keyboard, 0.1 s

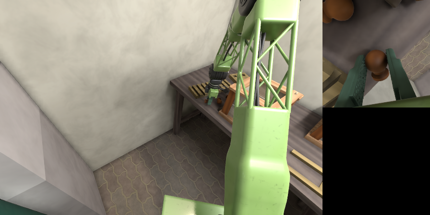R 323 696 734, 0 100 0, -13 0 -99, 32. Base. Camera 723, 0 71 70, 100 0 0

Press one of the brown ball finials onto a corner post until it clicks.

> d1 r22 l1 x13
